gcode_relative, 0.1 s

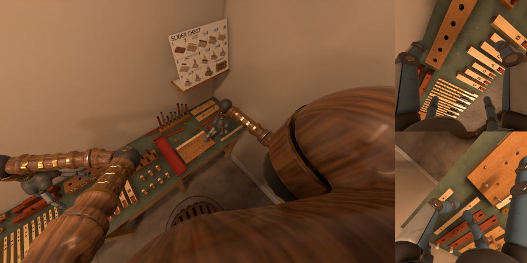R 547 -425 857, 0 1 -100, 97 22 0, 18, tips 0 -18 179, 146 0 157, 0 19 179, -146 0 157. L 536 541 980, 0 0 -100, 0 -100 0, 195, tips 0 110 179, 110 0 179, 0 -110 179, -110 0 179. Base. Head -25 56. Camera 100 -32 1716, 50 -24 -83, -42 -91 0

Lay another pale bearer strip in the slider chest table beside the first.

T1 G91 G1 X-3.3 Y-23.4 Z-6.8 A0.0 B0.0 C0.0 S18.2
T2 G91 G1 X-0.1 Y-0.3 Z0.2
